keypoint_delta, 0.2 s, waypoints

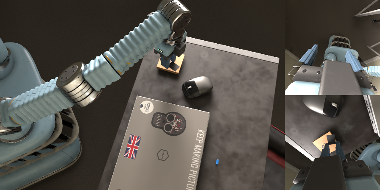R 82 919 606, 0 100 0, -65 0 -76, 23. L -310 745 970, 0 100 0, 44 0 -90, 94. Camera 959, 0 89 46, 100 0 0

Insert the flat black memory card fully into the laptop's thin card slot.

R502496487500501491500501510 L500500500500500500500500500
